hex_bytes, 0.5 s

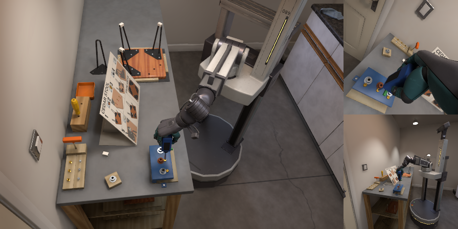R 45 963 603, 2 100 0, -100 2 -7, 35, tips 15 22 122, 21 72 123, 4 72 123, -12 71 120, -28 69 108. Base. Camera 1192, 6 79 61, 100 -7 0

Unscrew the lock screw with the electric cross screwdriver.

7F8801857800800800C6C800800800800800800800800800800800800800800800800800800
